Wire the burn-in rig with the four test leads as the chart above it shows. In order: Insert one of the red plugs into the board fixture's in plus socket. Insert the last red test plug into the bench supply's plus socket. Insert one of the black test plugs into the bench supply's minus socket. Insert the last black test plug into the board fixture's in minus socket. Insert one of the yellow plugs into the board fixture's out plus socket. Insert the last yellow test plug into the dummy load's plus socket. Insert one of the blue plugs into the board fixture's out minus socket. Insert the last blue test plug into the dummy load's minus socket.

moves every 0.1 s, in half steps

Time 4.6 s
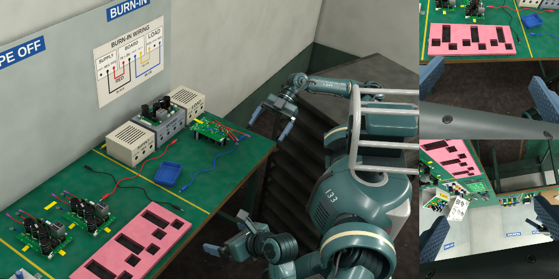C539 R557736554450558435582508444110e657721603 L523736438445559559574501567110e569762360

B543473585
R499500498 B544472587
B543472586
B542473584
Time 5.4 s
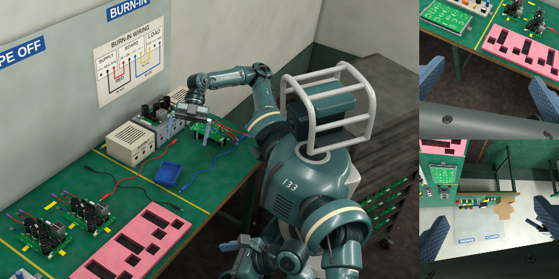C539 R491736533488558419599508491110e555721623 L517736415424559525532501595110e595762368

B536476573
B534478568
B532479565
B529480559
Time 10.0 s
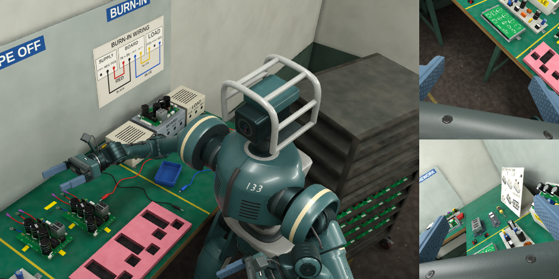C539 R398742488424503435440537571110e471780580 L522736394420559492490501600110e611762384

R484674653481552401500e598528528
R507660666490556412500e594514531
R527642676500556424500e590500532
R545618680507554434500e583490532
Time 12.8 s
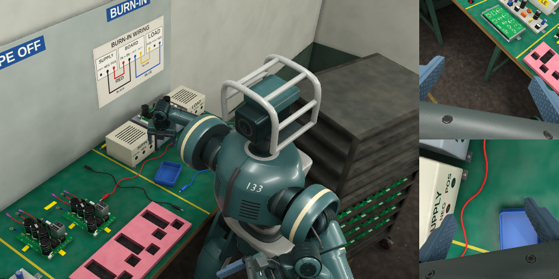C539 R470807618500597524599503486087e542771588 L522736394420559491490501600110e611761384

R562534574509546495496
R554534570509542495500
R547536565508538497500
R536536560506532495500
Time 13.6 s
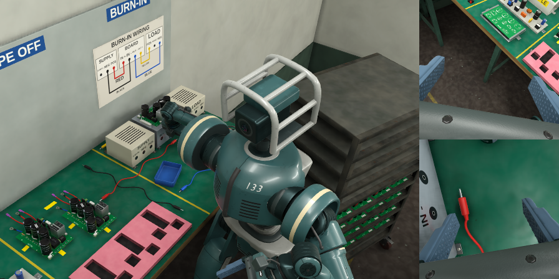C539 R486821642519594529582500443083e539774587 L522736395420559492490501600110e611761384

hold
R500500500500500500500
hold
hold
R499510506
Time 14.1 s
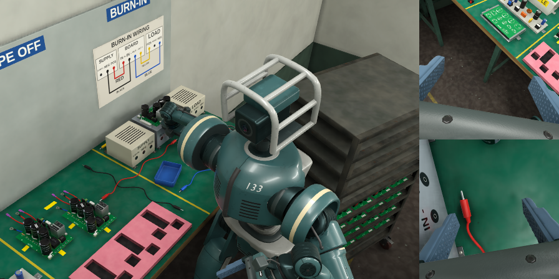C539 R485822642520594529582500443083e538774588 L522736395420559492490501600110e611761384

R500522510
R500530513
R500532510e486524488
R499528506e486526485
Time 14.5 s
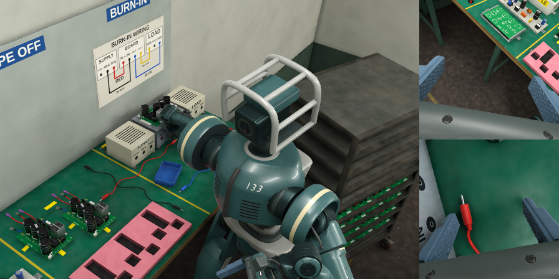C539 R485827645520594528582500443083e536776587 L522736395420559491490501600110e611761384

R498524501
R500512500
R500504500500500500460
R500500500500502500460
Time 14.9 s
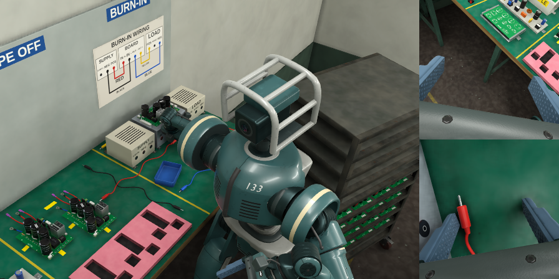C539 R485830645520594529582500443083e535778585 L522736394420559491490501600110e611761384

R500500500500502500460
hold
hold
hold
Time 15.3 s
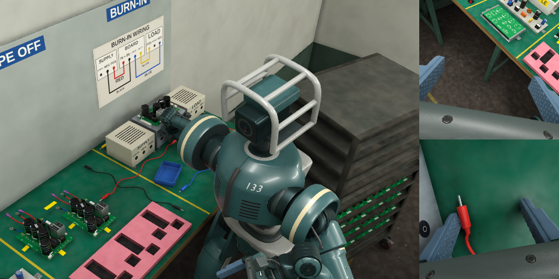C539 R485830645520594528582500442074e535778585 L522736394420559491490501600110e611761384

R500500500500500500460
R500500500500498500460
R500500500500498500460
R500500500500500500460
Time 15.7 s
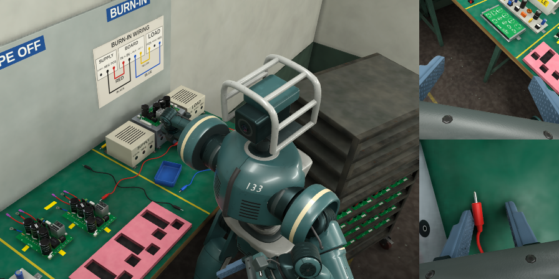C539 R485830645520594529582500443038e535778585 L522736394420559491490501600110e611761384

R500500500500500500462
hold
hold
hold
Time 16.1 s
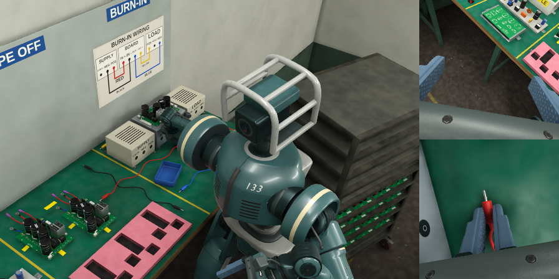C539 R485830645520594529582500443011e535778585 L522736394420559491490501600110e611761384

hold
R502494499498492501500
R503484498496480501500
R504468495494460502500e529488495
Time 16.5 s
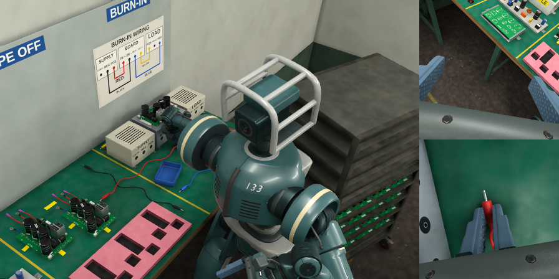C539 R485829645517594529586500449011e537777585 L522736395420559491490501600110e611761384

R503456490492442503500e530502480
R502454483492428503500e534504472
R502464476494422499500e532506470
R503476468498418497500e534506469
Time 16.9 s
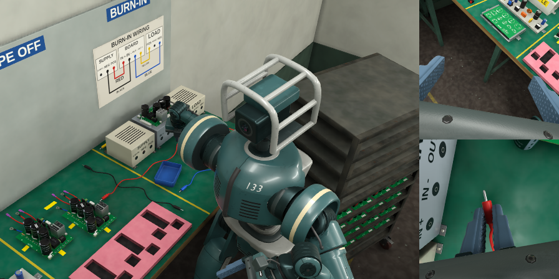C539 R486820641502596529600500495011e544778580 L522736394420559491490501600110e611761384

R499488460496416495500e533506467
R495494464498418497500e523502474
R485500474498418497500e512504483
R469506496500424500500e498498504
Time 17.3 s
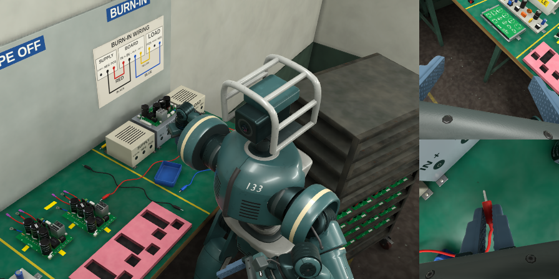C539 R485818634487596524584498554011e549779575 L522736394420559491490501600110e611761384

R457510516501434504500e486492521
R459508519502450506500e477502520
R471506515501468504500e475514507
R486502508501486502500e483514501
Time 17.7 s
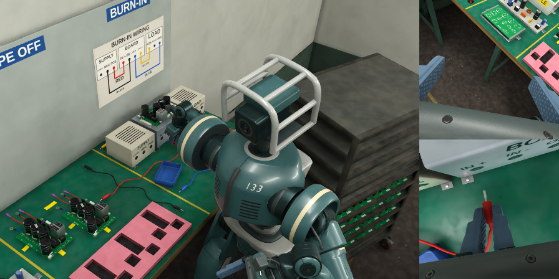C539 R477820637476595517559500581011e545779578 L522736395420559492490501600110e611762384

hold
hold
R500500500
R498502501501500502500
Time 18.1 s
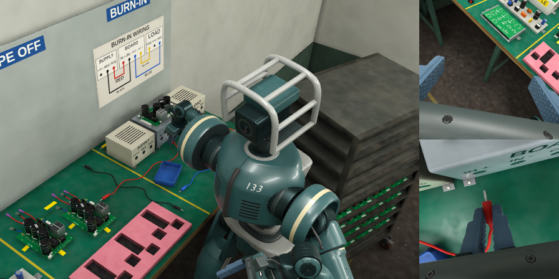C539 R476820637476595517557500582011e544780578 L522736395420559492490501600110e611761384

R488508507505498506500
R478512514506498511500
R477510516505498509500
R478504514
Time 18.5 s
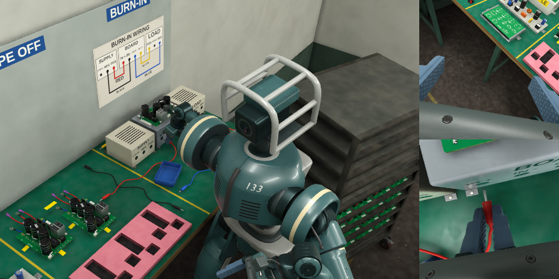C539 R473822640470593520556500583011e543781577 L522736395420559491490501600110e611761384

R478500514
R475500517
R472500519
R470500520
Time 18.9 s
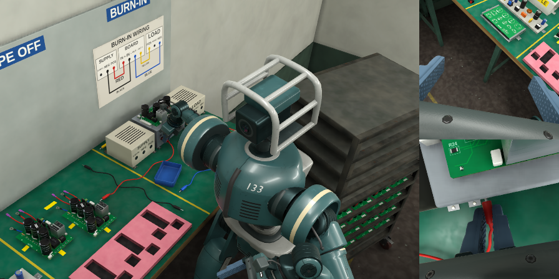C539 R470822642471594519556501583011e539781581 L522737394420559492490501600110e611761384

R472500519
hold
R490502507
R500502500
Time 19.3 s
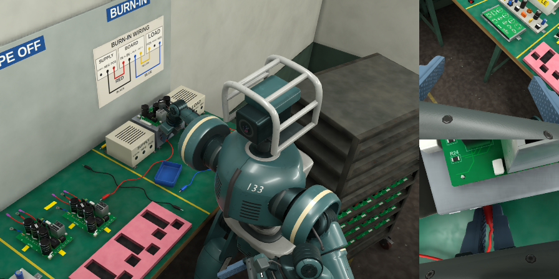C539 R469822642471594519556501583011e538781582 L522737394420559492490501600110e611762384

R502500499
R502500499
hold
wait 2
R498500501
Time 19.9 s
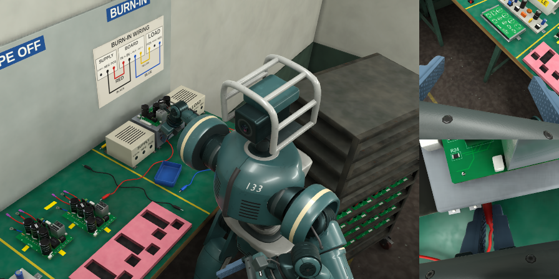C539 R469822642470593520556500583011e539781580 L522736395420559491490501600110e611761384

R498500501500500500518
R497500502
hold
R500500500
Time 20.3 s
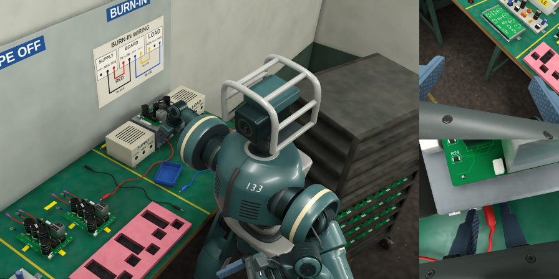C539 R468822643470593520556500583029e539781581 L522736395420559491490501600110e611761384

R502496499
R505482496500496497500
R507460492502490493500
R507428480507478490500e511478514
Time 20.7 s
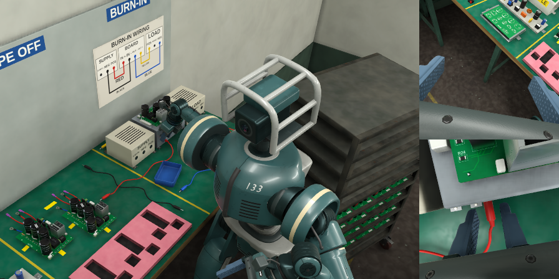C539 R469818642471594520553498584029e540779582 L522736395420559491490501600110e611761384

R501406462509468485503e504482515
R480412435512458483500e498482517
R455434409515448481504
R435466393517448482500
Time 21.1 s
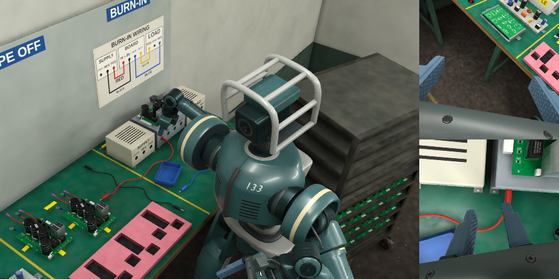C539 R467801632475595521531487594033e540775585 L522736394420559491490501600110e611761384

R425486389513450485500
R420498387507452487500
R420502387503452488503
R420502387498452491500
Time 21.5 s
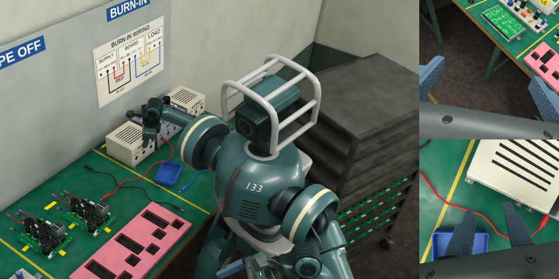C539 R449798606479596520488477597036e530773592 L522736395420559491490501600110e611761384

R420502383491450492500
R420504383484450495500
R421506384479450499503
R428516394478454501500
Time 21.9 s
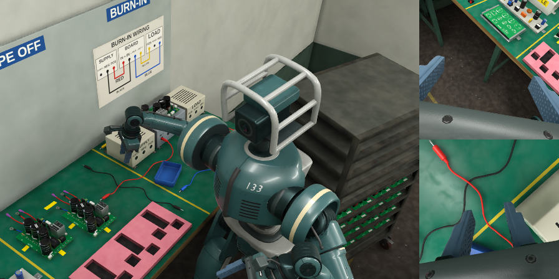C539 R434799584478597506457485589039e512774596 L522736395420559491490501600110e611761384

R437528405478456501500
R451546424480462503500
R462560441482468503500
R476568463485476504500
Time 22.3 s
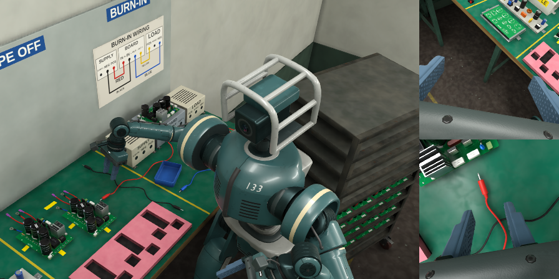C539 R421808564479596483430497572039e501776594 L522736395420559491490501600110e611761384

R486568478490482503500
R494560489492490503500
R496546495494494502500
R499526498497496500500
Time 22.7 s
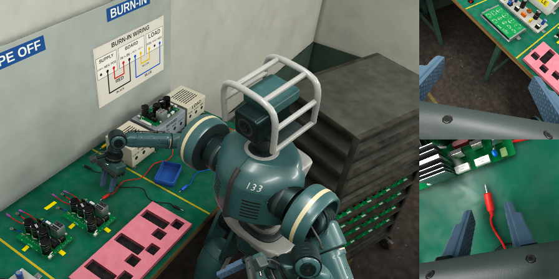C539 R419820560479595475424500565039e502780591 L522736395420559491490501600110e611761384

hold
hold
hold
hold
R498506497500500500496
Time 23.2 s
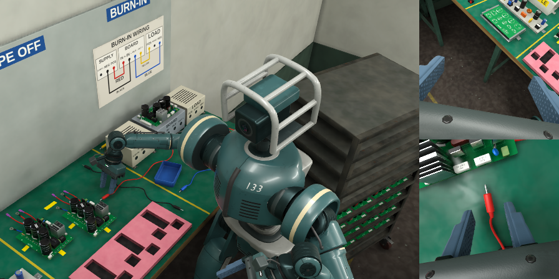C539 R419822560480595475423500564039e502780591 L522736395420559491490501600110e611761384

R496512495498502501488
R494524492
R494532492501502502497
R495532496501502502500
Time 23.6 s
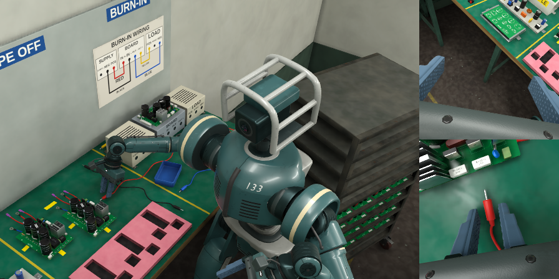C539 R417827559478594475424500565026e502781590 L522736395420559491490501600110e611761384

R499526498
R500516500
R500506500500500500475
hold
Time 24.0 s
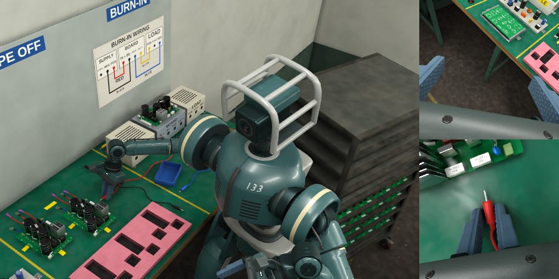C539 R417830558478594475424500565013e503782589 L522736394420559491490501600110e611761384

hold
hold
R500500500
R504486505503504500500
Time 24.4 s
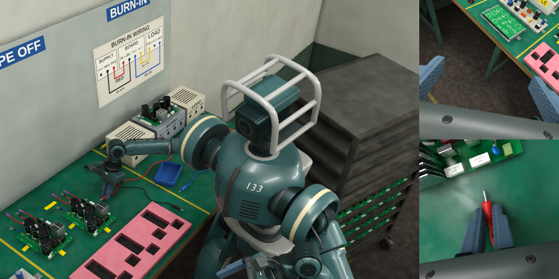C539 R417829559478594475424500565011e502782589 L522736395420559491490501600110e611761384

R510468513506510498500
R521440524510520497500
R534416537514532499500
R552412554518542497500
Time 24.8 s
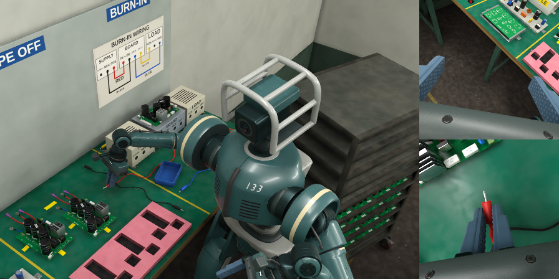C539 R422818564476596485434495575011e506779592 L522736395420559491490501600110e611761384

R565418568519550495500e546486510
R578438581519554495500
R587458590518558497500
R592478593512560499500
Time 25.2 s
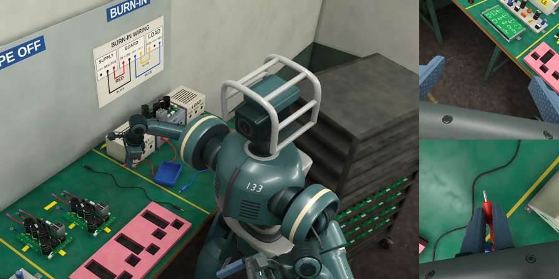C539 R440803582477597509472484595011e518777593 L522736394420559491490501600110e611761384

R592490596507560502500
R592502596499560506500
R586512592493558508500
R578522589490554510500
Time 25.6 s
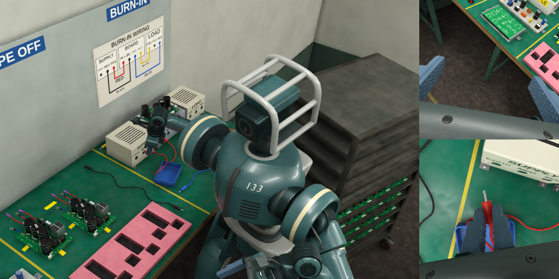C539 R459805602479596516515487598011e538778585 L522736394420559491490501600110e611761384

R572528586489552509500
R553536578489548509500
R530544568490542510500
R506548554493532508500
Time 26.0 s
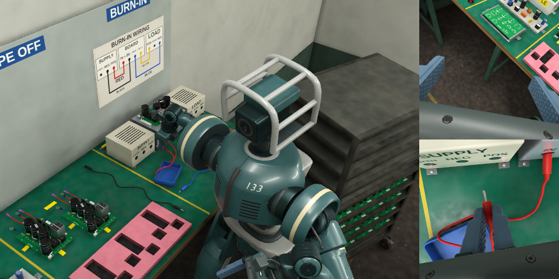C539 R468813618478596515547497588011e545780577 L522736395420559492490501600110e611761384

R489548539495524506500
R480538526498516504500
R479530516500510503500
R488516507
